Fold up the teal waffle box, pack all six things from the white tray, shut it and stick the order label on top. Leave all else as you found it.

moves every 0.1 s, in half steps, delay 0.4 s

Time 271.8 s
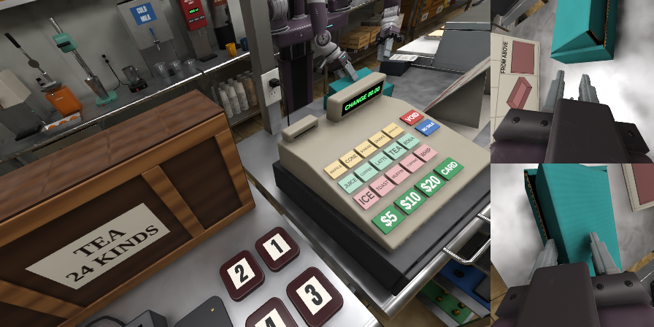C542 R603618491550582472531453418053e561508534 L645610517467554422475574562026e656513573

hold
L498498502
hold
R493498507496496499519
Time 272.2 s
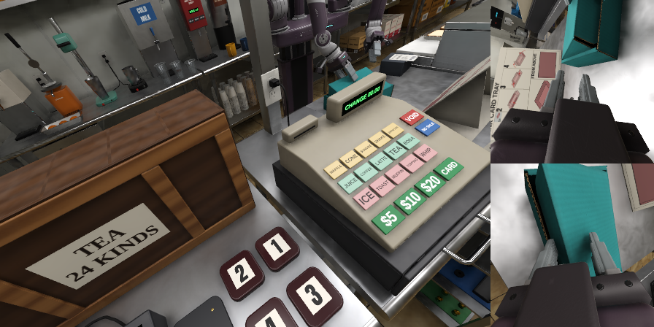C542 R603618491550582472531453418053e561508534 L641611523473539412483588544026e656519575

R483496517489488496500
R480500522489488494510
R485508519493494497500
R490518514
R496526511500498500500
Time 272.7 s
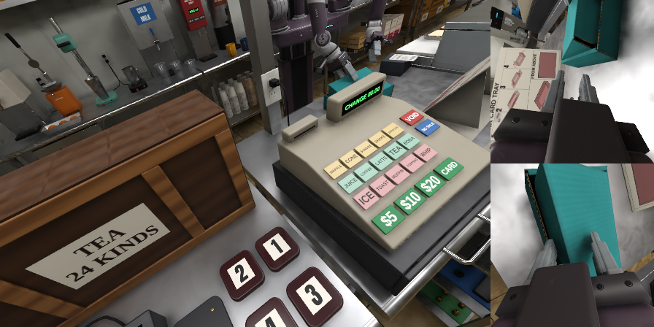C542 R602618492551581471533451419072e559508535 L641611523472539412483588544026e657519575

R496532509
R496532509
R495528507
R497522505
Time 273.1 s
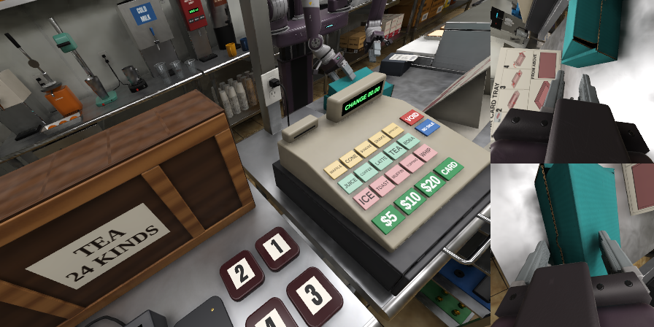C542 R600619495554578470535447423081e558509535 L641610523472539412483588544026e657519575

R497520505
R498516502
R498512502
hold
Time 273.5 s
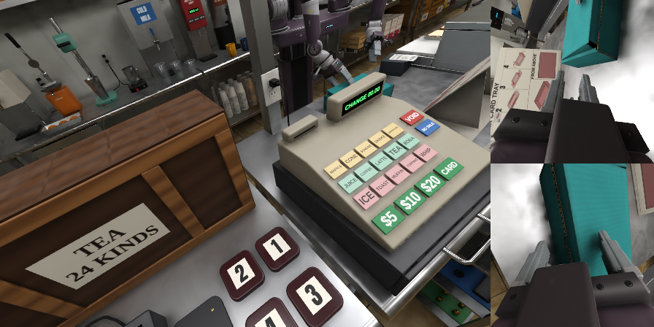C542 R599626496555578471536447423081e558516534 L641611523472539412483588544026e657519575

hold
hold
R495474505 L521482492500480502500
R491448508504500499494 L545466481503460504500
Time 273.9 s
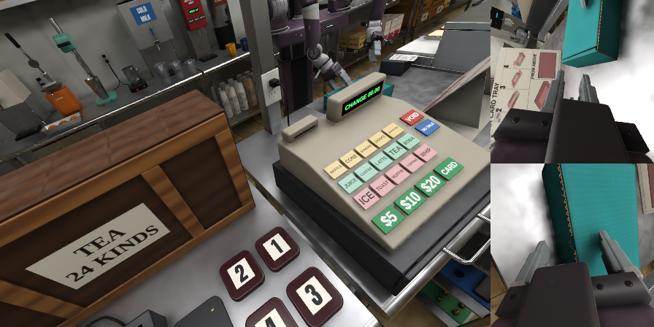C542 R599629496555578471536447423081e558518533 L641611523472539412483588544026e657519575

R489438498508500499500 L559460479503448506500
R487444486512498500493 L565464480503442508500
R487452474516498501500 L572466483504436509500
R486456468518498501494 L578468484502432510500
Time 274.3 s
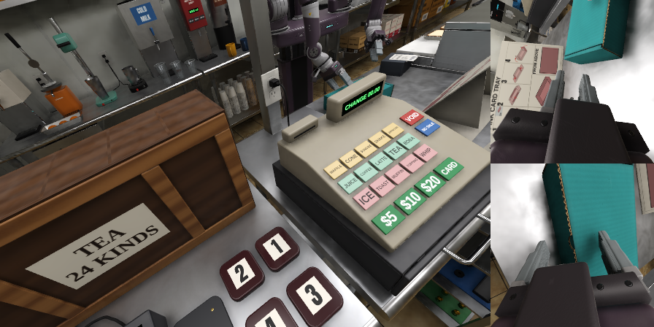C542 R598624497555579471535447423076e557513534 L646608521484539409476587542026e654516575

R483458464518496501500e491480483 L580470491501426508500e459464465
R484458466518496501494 L581470497502422510500
R482458467518498501500 L580472506500420510500
R482460467520498500493 L577474512496418511500
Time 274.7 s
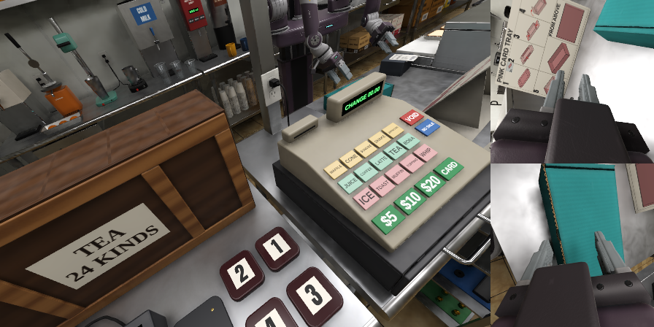C542 R595614492554582480536456418063e554504530 L661601517521542412454584529026e646508574

R482460467520496500500 L572476517496416509500
R482460467518496501494 L567480522494414509500
R484458466518498501500 L560484526492414510500
R484458466519498503494 L552484529492412510500
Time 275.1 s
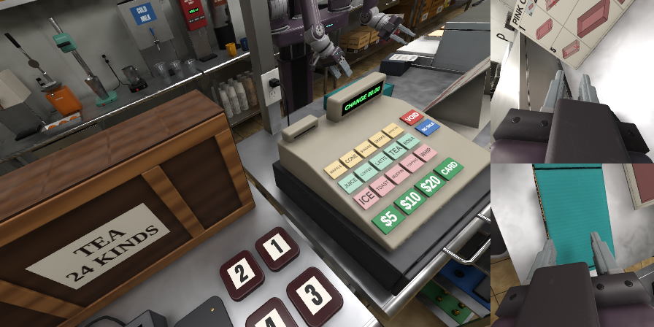C542 R592607485554583491538466414050e551500528 L676596517557544431441581503026e640503569

R484458466519498503500 L544486530491412508500
R484458466518496501494 L536488530489414506500
R484458466518496501500 L526490530489416506500
R484458466518498501494 L519492527489418504500
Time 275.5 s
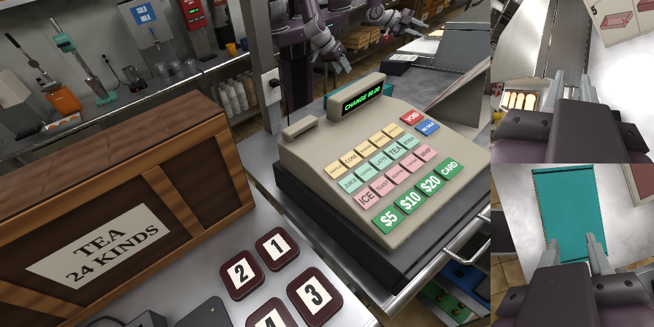C542 R589598478554584503540478411038e548499523 L690592521584547473446576463026e636500562

R484458466518498499500 L513492524490420502500
R486460468518498499500 L506494521490424500500
R490476481512498500500 L501494516490428500500
R497490496 L498494511489430498500
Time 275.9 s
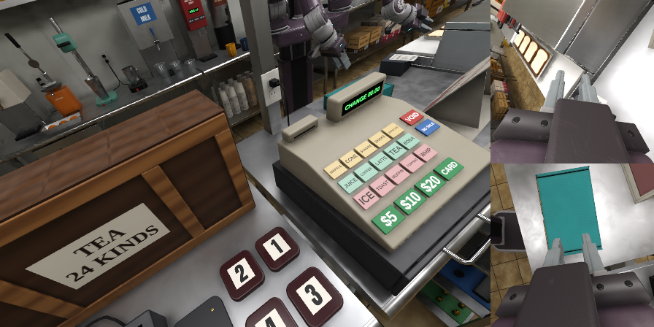C542 R584589469552584517542493409026e545503517 L698590528582551527480569430026e640504552

L498494509491434498500
L495496505493440495500
L492496501495446495500
R500500502 L492496499495454497500
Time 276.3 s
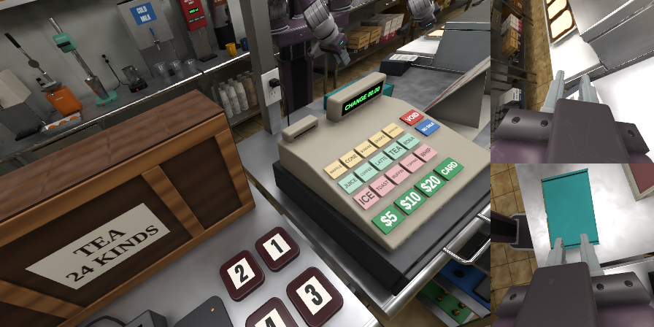C542 R582584464551582525542501409026e544509514 L698589530561554558515564425026e645511546

L496496501497472496500
L498498502500490498500
hold
hold
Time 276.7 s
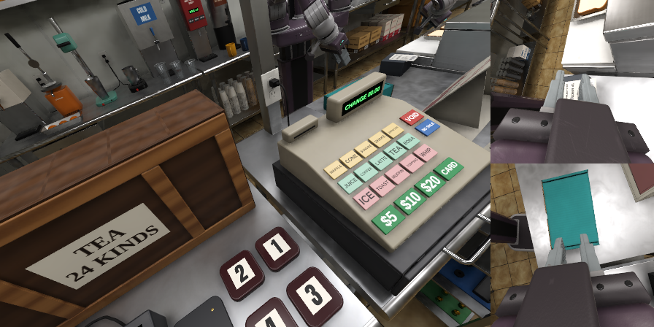C542 R582583465552582525542501409026e544509514 L697588530530556577550559437026e655524542

hold
hold
hold
L502500502
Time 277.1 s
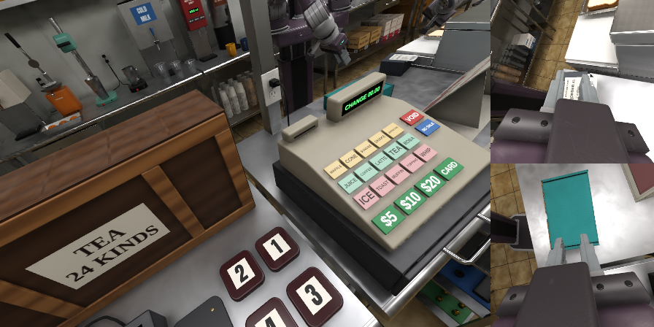C542 R582583465552582525543501410026e544510514 L697588530527556578554559439026e656525541

hold
hold
hold
R498502502e500510498 L499502504e498512502
R498514502e500522498 L499514504e498524502
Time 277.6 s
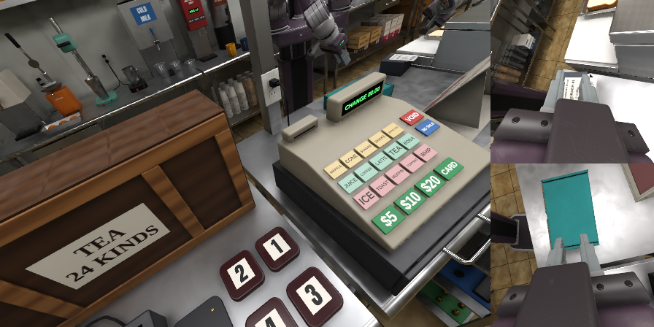C542 R582584465552582525543501410026e544510514 L697588530527556578553559439026e656526541

R499530504e500536498 L498530502e500538500
R500544502e501546496 L498544502e500548498
R500542502e501544496 L498542502e502546498
R500534502e500538498 L500534502e500540498
R498528502e500536498 L498528502e502534498
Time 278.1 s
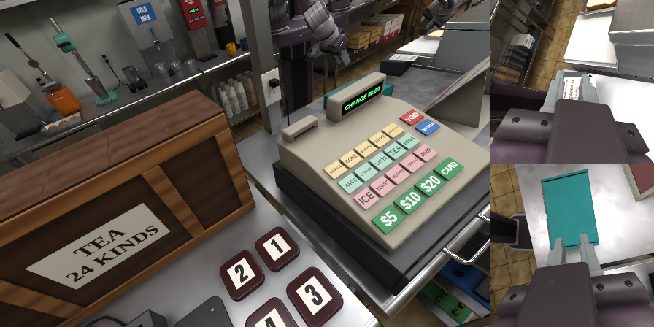C542 R582585465552582525543501410026e544511514 L697590530527556578553559439026e656528542

R498528502e500536498 L499526504e500534500
R498530502e500536498 L498530502e500536498
R498528502e500534498 L498528502e500536500
R500524502e500532500 L498526502e500534500
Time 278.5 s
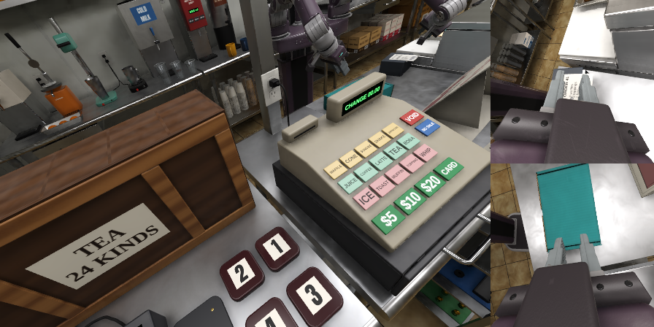C542 R582595465552582525543501410026e544521513 L697599530527556578553559439026e656538541

R499526504e500534498 L500526502e502532498
R499522504e500532500 L498522502e502530498
Re500522500 Le500522502
hold
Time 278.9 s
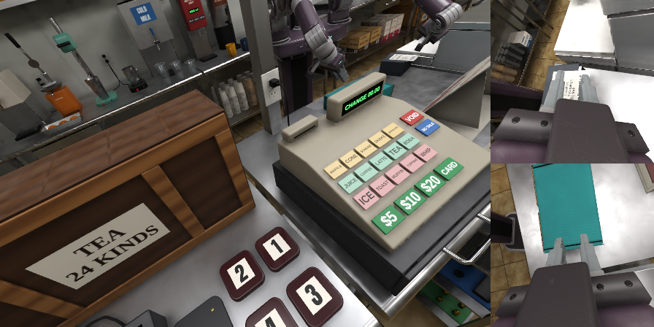C542 R582601464552582525543501410026e544527513 L697605530527556578553559439026e656544542

hold
hold
hold
L505530503503500504500
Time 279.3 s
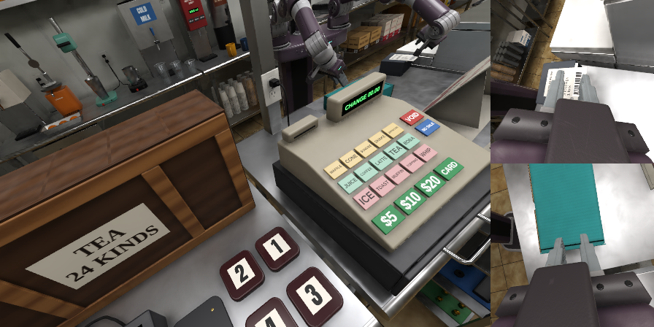C542 R582605465552582525543501410026e544531514 L697609530527556578553559439026e656548542

L509558502505500507500
L509566504507500507500
L505554507505502505500
L501538514
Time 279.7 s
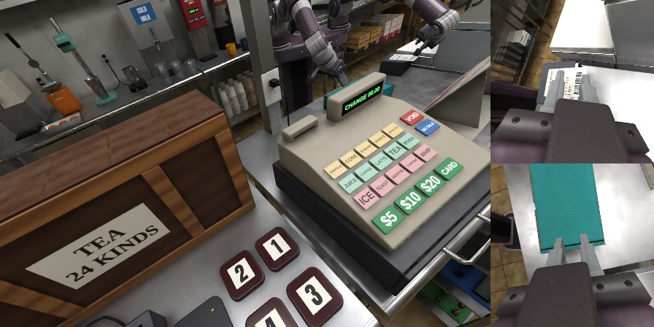C542 R582605465552582525543501410026e544531514 L697611530527556579553560440026e656550541

L497520517500500500500
L495512517
L495510517500500500497
L494502513
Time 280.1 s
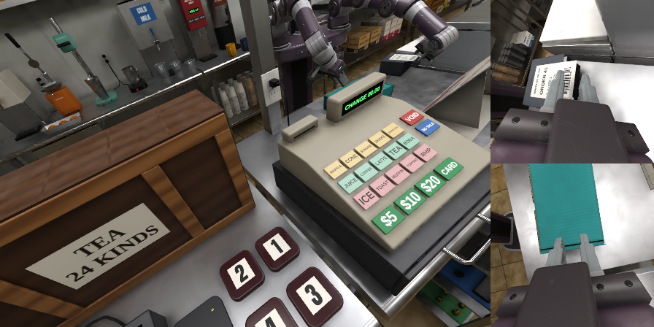C542 R582605465552582525543501410026e544531514 L699623531525554581550564442026e658562540

L492492512500500500489
L492484510
L490486512500500500493
L490490512500500500487
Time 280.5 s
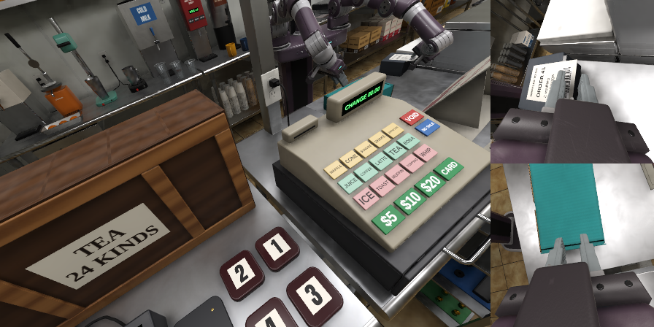C542 R582605465552582525543501410026e544531514 L698625534525553581551564442023e658560541

L492502512500500502500
L494512509
L497514505
L502500500
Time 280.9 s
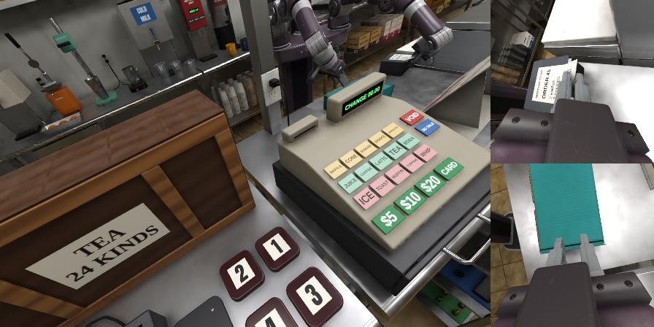C542 R582605465552582525543501410026e544530514 L697621535526553581551564442005e657555542

L507482495
L512466488
L514452485
L505452495
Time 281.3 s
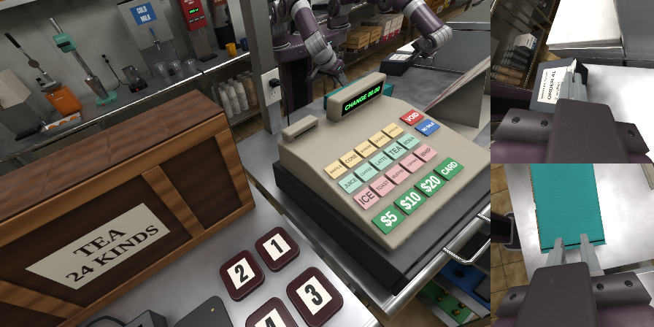C542 R582605465552582525543501410026e544531514 L697620535525552582550566444001e657555541

L500450502
L497450505
L497454505
L498472502
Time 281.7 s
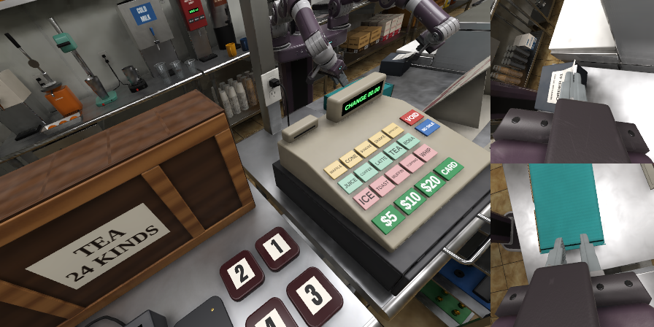C542 R582605464552582525543501410026e544531514 L699613533525553581550564442000e658552542

L498488502
hold
hold
hold
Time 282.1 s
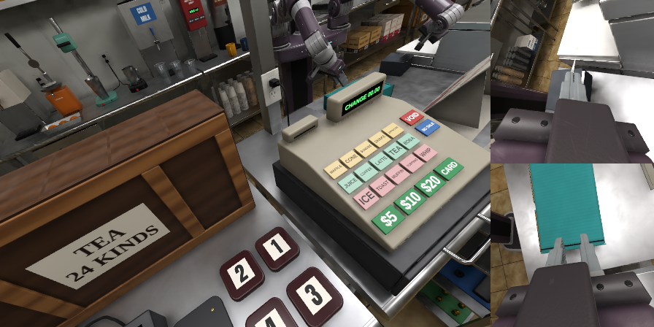C542 R582605465552582525543501410026e544531514 L699603533525554581550564442000e657544543

hold
L496484499502518500500
L491470494502538502500
R498498502 L485466486502550502500
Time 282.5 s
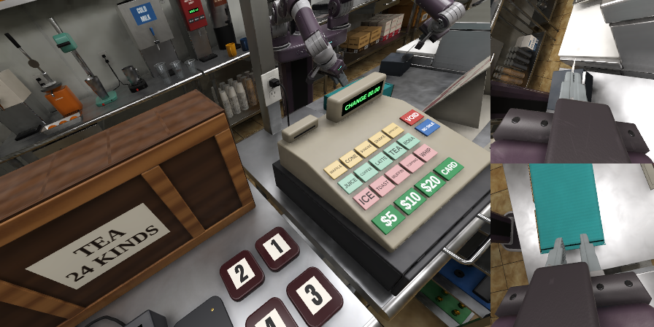C542 R582605465552582525543501410026e544531514 L699603533525554581550564442000e657544543

L482470481504554501500
L482476477506558501500
L480480471504560501500
L475482466504564501500
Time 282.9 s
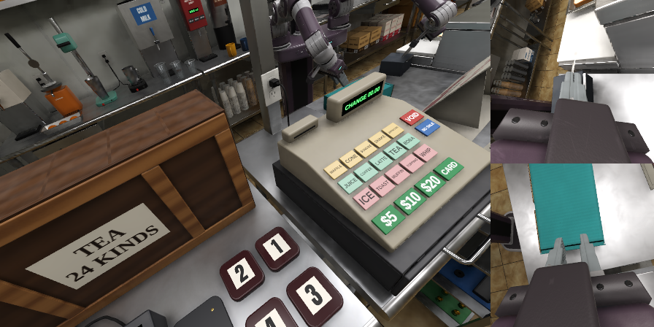C542 R582605465552582525543501410026e544531514 L698599532538553576539565435000e654538544

L468482461506568499500
L459486457506570499500
L454490451506572499500
L447494447506576497500
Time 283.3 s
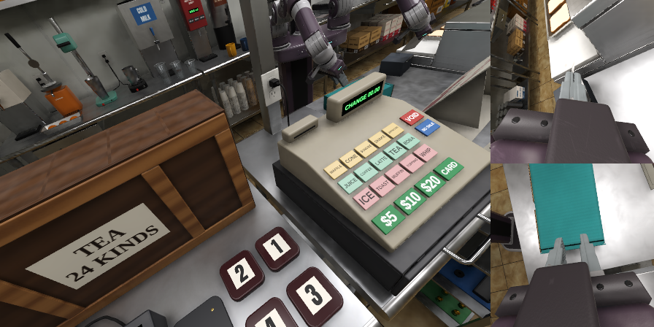C542 R582605465552582525543501410026e544531514 L693594525570550551503569427000e640523549

L441496444505576495500
L431498444505578495500
L422502443505578495500
L415504445503578495500
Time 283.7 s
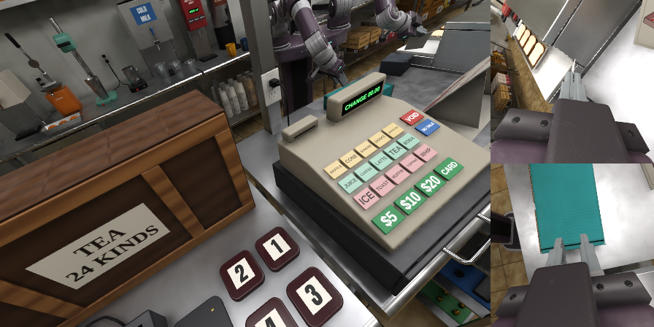C542 R582605465552582525543501410026e544531514 L684592514588547510468572439000e629515556

Re500504500 L409506448501578494500e483496540
L401508451501580494500
L396508456501580494500
L391508461499578494500
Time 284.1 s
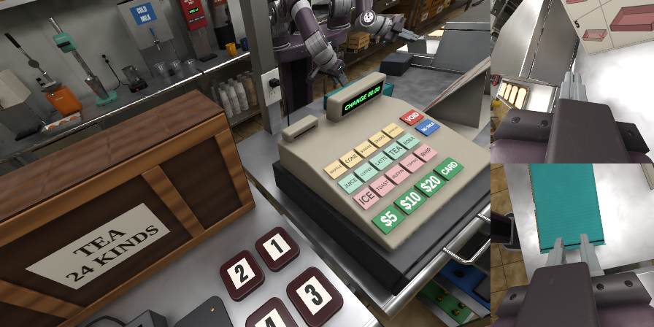C542 R582605465552582525543501410026e544531514 L668593502581544462444576468000e622511564

L390510467499576494500
L389510474497572494500
L391510482497570494500
L392510489497570494500
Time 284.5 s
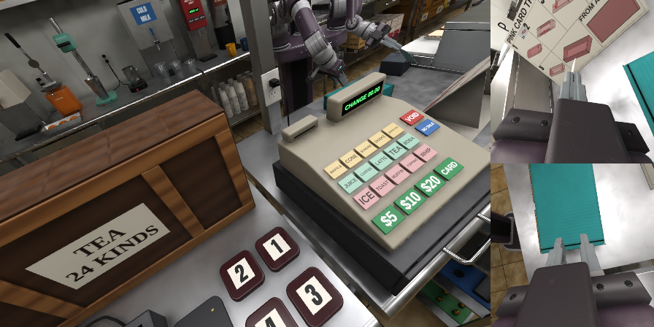C542 R582605465552582525543501410026e544531514 L646595492550542424440580504000e620511570

L395508495495566497500
L402508498493562497500
L411508502496558499500
L420506507496554499500
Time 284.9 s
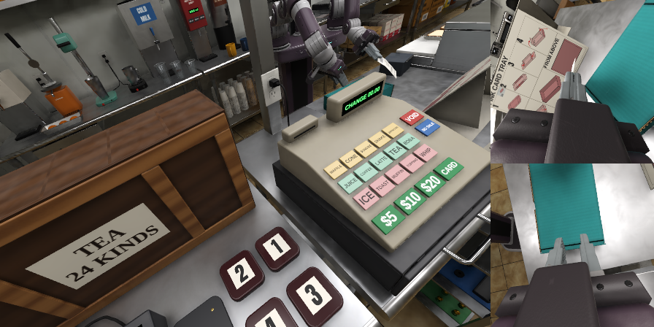C542 R582605465552582525543501410026e544531514 L622598488509540409453582531000e621513572

L430504509496546499500
L459502508496530501500
hold
hold
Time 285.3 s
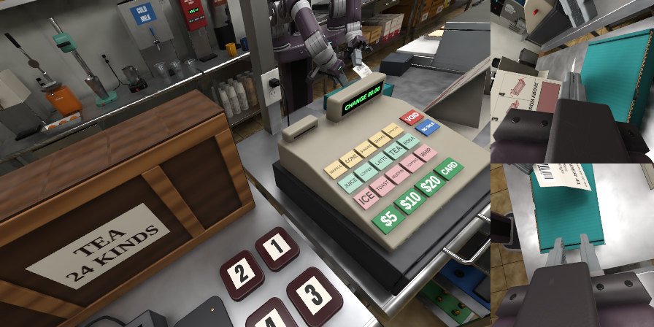C542 R582605465552582525543501410026e544531514 L603601488472538412471584545000e622516569

hold
hold
hold
hold
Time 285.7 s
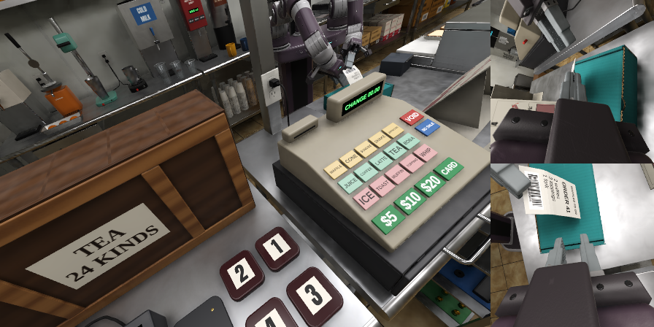C542 R582605465552582525543501410026e544531514 L597601489461537416477585548000e622518568

hold
L507512493
L512528486
L512538488
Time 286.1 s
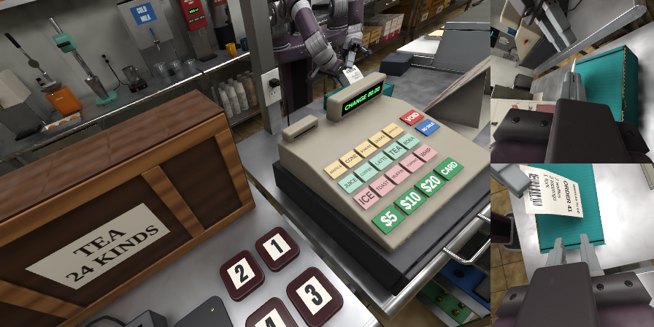C542 R582605465552582525543501410026e544531514 L597601489461536416477585547000e622518568

R505500503 L506540499
R528510511 L498542513
R552520519500502500500 L494544521
R565524521 L493540520
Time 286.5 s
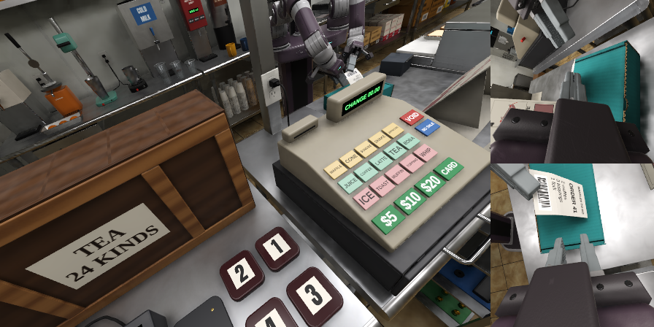C542 R582605465552582525543501409026e544531514 L599606486460536416477585548000e623522564

R567526520498502498500 L495536517
R559532520 L496528511
R548538518498502500500 L498520509
R537542515 L497510507
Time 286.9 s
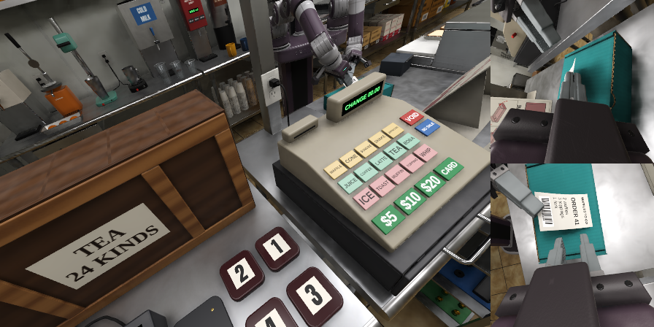C542 R591609467552582525542501409026e549532514 L598616489460536416477585547000e622529561

R529544513 L499502504
R516536509 L500500502502500500500
R509526504
R503520504
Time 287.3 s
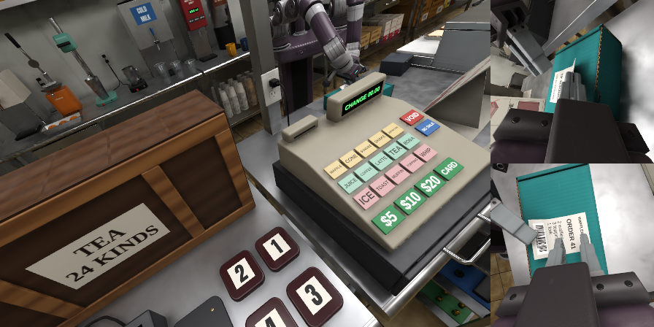C542 R602617470552582523541500409026e555535515 L597620491461536416477585547000e622533559

R500514502
R498512502
hold
hold
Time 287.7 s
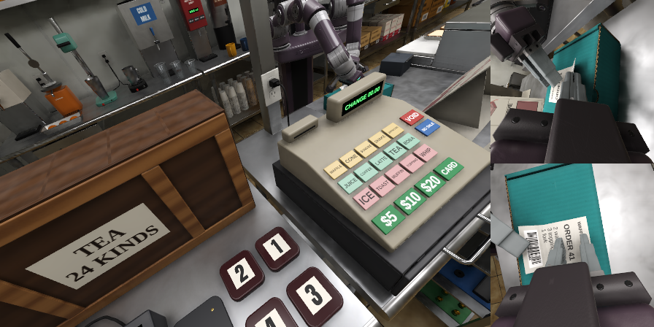C542 R605623471553582523541500409025e557539514 L597621491461537416477584548000e622533559

R498508502 L499494504498500500514
R498506502 L497494507498500500512
hold
L499494514
L508490531
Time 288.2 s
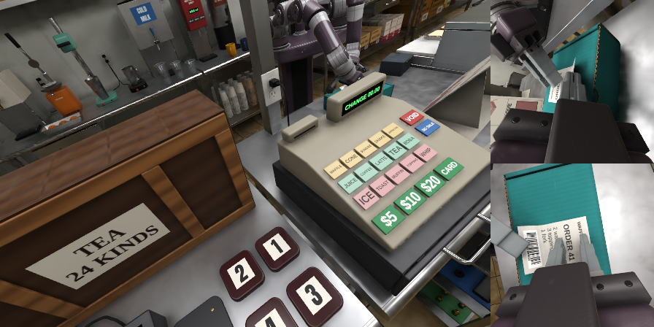C542 R605623471553582523541499409026e557539514 L597621491461537416477584548000e622533559

R498502502 L519484547500500500505
R497486507 L527474560502500500500
R496468513 L536464564504500501512
R489464527 L546452571507500503500
